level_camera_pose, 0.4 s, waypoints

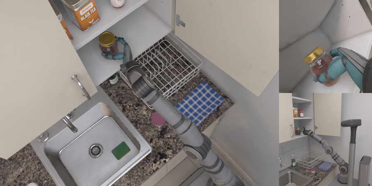R -196 853 588, -91 7 41, 41 0 91, 62, tips 13 3 105, 17 76 105, 3 77 105. Camera 2341, -9 91 42, 100 9 0
R451713397409507541541500591062t500500500i500500500m500500500

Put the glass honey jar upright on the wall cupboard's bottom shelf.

R451714397409507542542500591047t504536494i500476498m501487499
